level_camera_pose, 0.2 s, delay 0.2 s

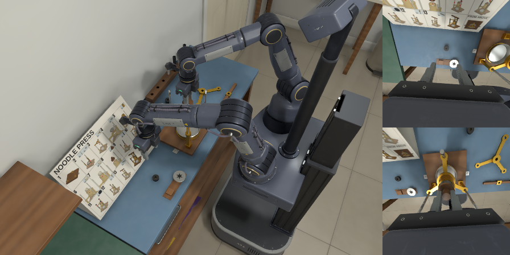R -21 1030 901, 0 100 0, 48 0 88, 20. L -163 1042 654, 0 100 0, 49 0 87, 51. Base. Camera 2077, -1 81 59, 100 1 0
R495758475500600500548500588020 L459761413500600500549500587051 B500500500

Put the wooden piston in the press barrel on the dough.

R495759475500600500548500588000 L459761414
